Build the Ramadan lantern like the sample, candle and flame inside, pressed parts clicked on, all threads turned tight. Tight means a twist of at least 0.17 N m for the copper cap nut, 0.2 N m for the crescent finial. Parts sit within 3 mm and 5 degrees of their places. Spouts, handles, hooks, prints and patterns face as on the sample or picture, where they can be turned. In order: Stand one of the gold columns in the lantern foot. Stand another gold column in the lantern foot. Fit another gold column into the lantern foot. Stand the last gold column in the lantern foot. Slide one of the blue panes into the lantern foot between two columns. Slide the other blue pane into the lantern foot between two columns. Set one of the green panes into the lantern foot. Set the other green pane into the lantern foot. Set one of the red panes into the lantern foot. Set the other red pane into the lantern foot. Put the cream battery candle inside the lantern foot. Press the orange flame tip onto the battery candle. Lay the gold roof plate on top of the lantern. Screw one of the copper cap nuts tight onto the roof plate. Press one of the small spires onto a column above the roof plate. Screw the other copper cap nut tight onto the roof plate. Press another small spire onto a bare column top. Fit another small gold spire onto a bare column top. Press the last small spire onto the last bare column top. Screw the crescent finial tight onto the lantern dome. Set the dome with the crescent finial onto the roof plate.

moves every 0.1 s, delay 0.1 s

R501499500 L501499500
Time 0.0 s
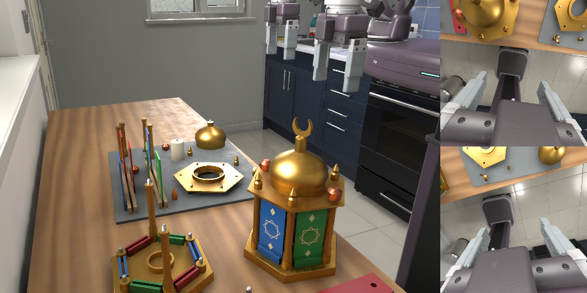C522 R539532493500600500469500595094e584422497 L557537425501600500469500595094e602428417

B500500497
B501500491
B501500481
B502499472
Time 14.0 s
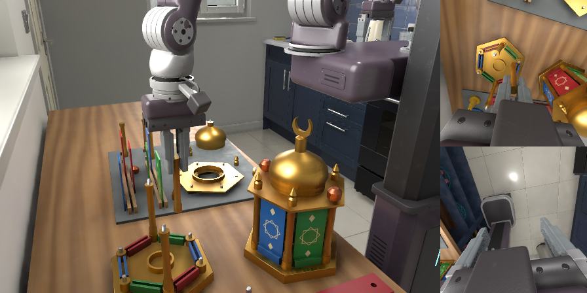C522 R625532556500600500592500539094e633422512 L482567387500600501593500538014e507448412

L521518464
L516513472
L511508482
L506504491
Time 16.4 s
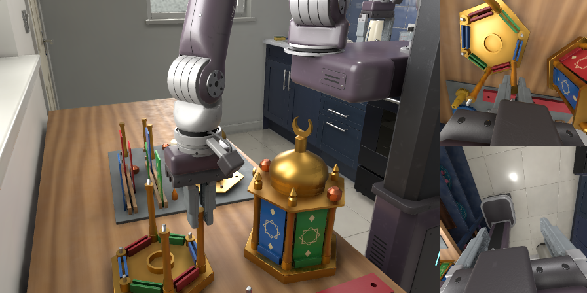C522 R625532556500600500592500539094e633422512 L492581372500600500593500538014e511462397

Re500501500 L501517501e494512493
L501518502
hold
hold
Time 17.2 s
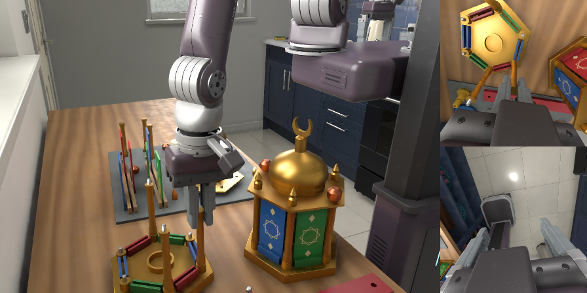C522 R626532556500600500592500539094e633423512 L492581372499600499593501538014e510462397

hold
hold
hold
L501499501501500499516
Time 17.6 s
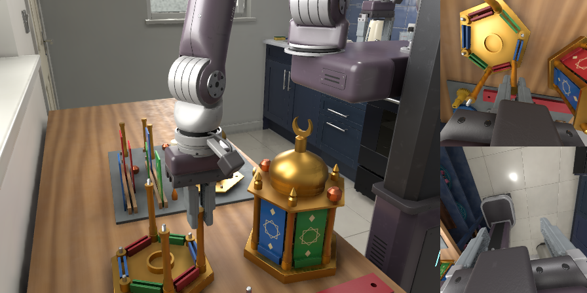C522 R625532556500600501592499539094e634422511 L492581372499600499593501538014e510461397

hold
hold
L501499501
L501498501
L501494501
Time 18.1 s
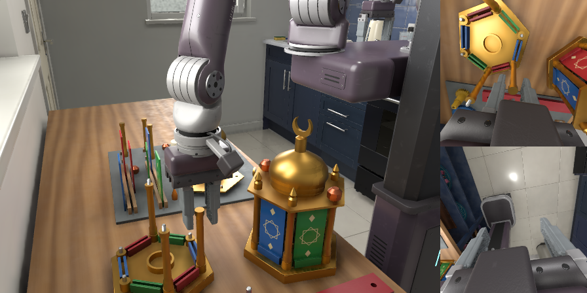C522 R625532556500600501592499539094e633422512 L492581372500600500593500538030e510461397

L501488501
L501478501
L500470503
L495471516
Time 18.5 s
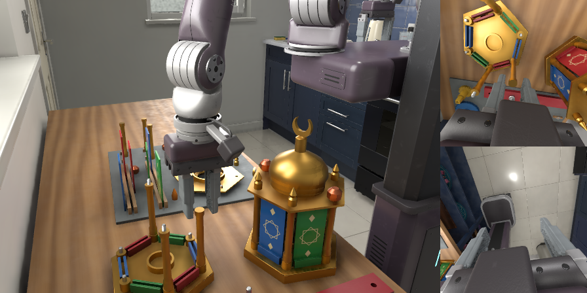C522 R625532556500600501592499539094e633422512 L492575372500600500593500538030e511457398

L489477532
L485488544
L482496551
L481499554
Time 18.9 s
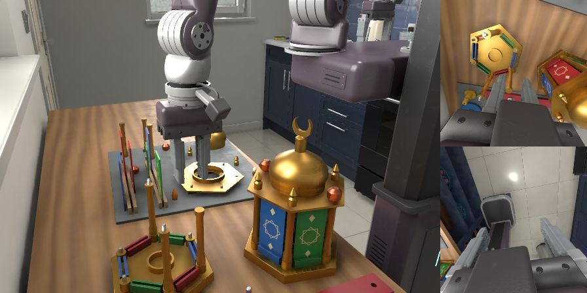C522 R625532556500600501592499539094e633422512 L487567386500600499593500538030e510448408

L482500554
L482500553
L482500553
L483500554
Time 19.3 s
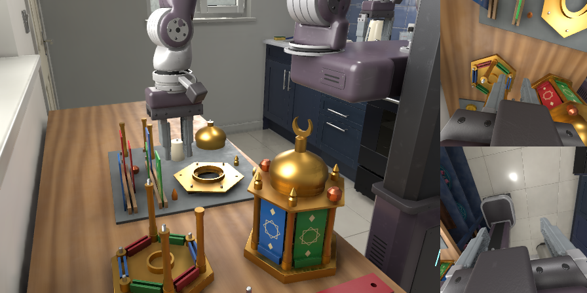C522 R625532556500600501592499539094e633422512 L478567408501600499593500538030e503446421

L482500553
L482499553
L482499554
L481500554
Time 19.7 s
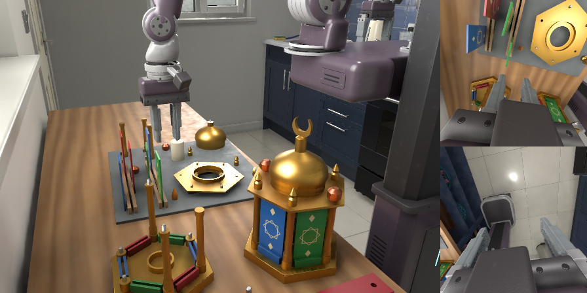C522 R625532556500600501592499539094e633422512 L470567431501600499593500538030e497446436

L481500554502500501500
L483500553
L483500553
L482499553
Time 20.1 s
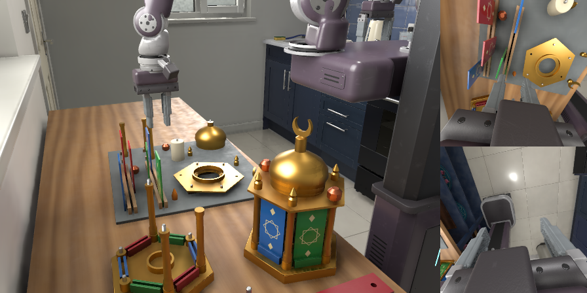C522 R625532556500600500592499539094e633422512 L462567453500600499593500538030e494447451

L482500553
L482503553
L482505552
L483508552
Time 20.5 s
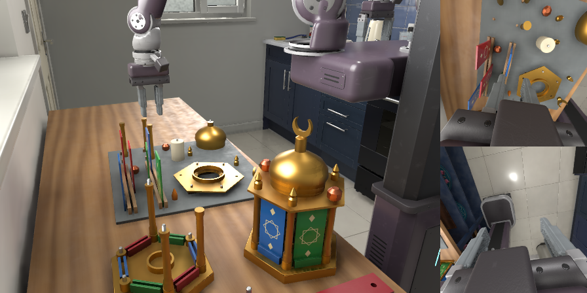C522 R625532556500600500592499539094e633422512 L453568475501600499593500538030e491451465

L483511550
L483515549
L485518547
L487517541
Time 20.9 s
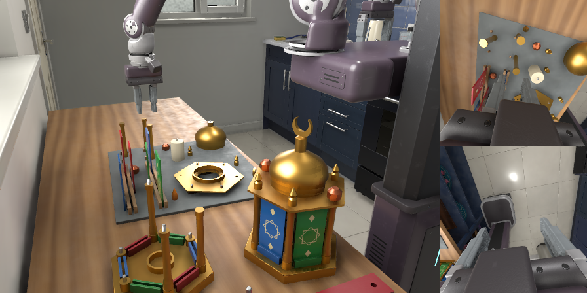C522 R625532556500600500592500539094e633422512 L445573496501600499593500538030e487461477

L489514534
L493510523
L496506514
hold
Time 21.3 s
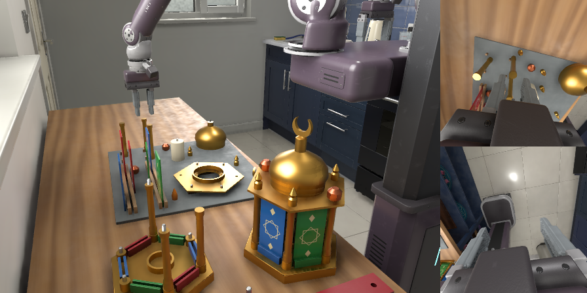C522 R625532556500600500592500539094e634422511 L441579509501600500593500538030e485473486

hold
L501499500
hold
L501500500
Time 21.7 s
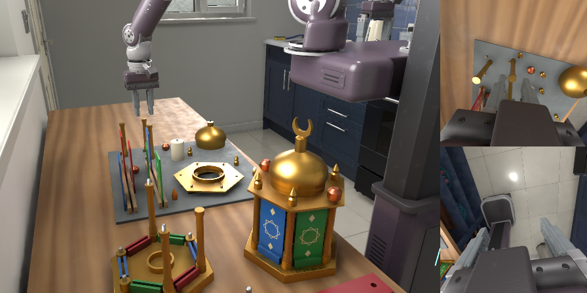C522 R625532556500600500592500539094e634422511 L441579510500600500593500538030e485474486

L501503499
L500507499
L500514499
L500519500
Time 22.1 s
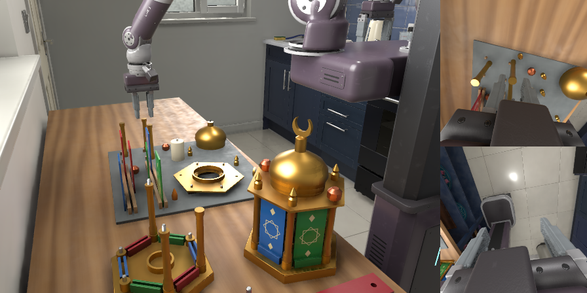C522 R625532556500600500592500539094e634422511 L440582510500600500593500538030e485476486

L501516500
L501510499
L501504499
hold
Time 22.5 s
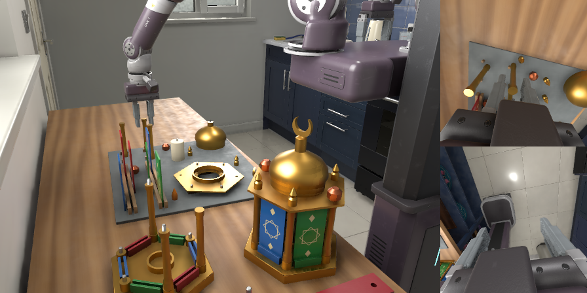C522 R625532556500600500592500539094e634422511 L440588510500600500593500538030e483481487

hold
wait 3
L502499499
hold
L501498499
